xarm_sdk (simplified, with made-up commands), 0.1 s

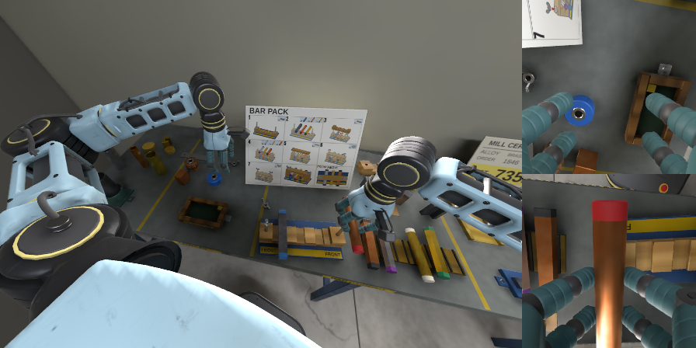R 408 -75 153, 0 -1 -100, -39 92 -1, 16, tips 19 -16 130, 19 17 131, -19 16 130, -19 -17 131. L 403 330 181, 0 0 -100, -90 -43 0, 57, tips 19 37 131, 19 -36 131, -19 -37 131, -19 37 131. Base. Head 29 50. Camera 122 38 580, 56 31 -76, 48 -88 0
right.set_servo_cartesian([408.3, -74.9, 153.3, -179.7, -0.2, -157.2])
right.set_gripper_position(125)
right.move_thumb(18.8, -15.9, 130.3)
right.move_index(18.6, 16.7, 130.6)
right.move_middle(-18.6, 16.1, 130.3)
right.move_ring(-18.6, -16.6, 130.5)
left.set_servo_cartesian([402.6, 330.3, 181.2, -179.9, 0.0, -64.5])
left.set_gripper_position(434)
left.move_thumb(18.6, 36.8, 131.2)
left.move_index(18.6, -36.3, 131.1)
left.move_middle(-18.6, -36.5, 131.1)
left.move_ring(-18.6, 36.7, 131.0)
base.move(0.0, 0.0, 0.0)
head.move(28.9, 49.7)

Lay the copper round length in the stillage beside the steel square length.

right.set_servo_cartesian([381.8, -11.5, 149.8, -179.7, -0.3, -155.7])
right.set_gripper_position(11)
right.move_thumb(18.7, 15.7, 111.2)
right.move_index(18.6, -27.2, 97.7)
right.move_middle(-18.6, -26.6, 98.3)
right.move_ring(-18.6, 26.9, 97.6)
left.set_servo_cartesian([402.2, 330.3, 181.1, -179.9, 0.0, -64.5])
left.set_gripper_position(436)
left.move_index(18.6, -37.3, 131.1)
left.move_middle(-18.6, -37.5, 131.1)
left.move_ring(-18.6, 37.4, 131.0)
base.move(0.1, 0.2, 0.0)
